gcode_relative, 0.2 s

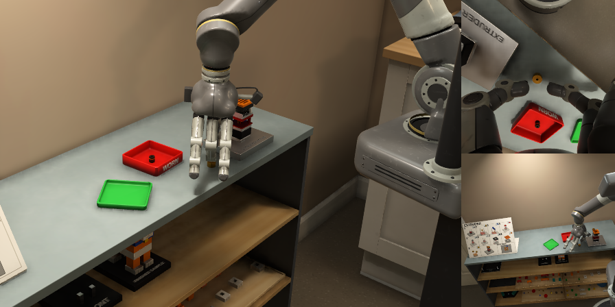R 399 349 35, 0 0 -100, -71 71 0, 27, tips 0 -26 158, 30 125 157, 0 24 160, -30 124 157. Camera -645 1317 757, 64 -63 -45, -68 -73 6

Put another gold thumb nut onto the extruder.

G91 G1 X0.1 Y0.5 Z-18.0 A0.3 B-0.3 C0.5 S27.8
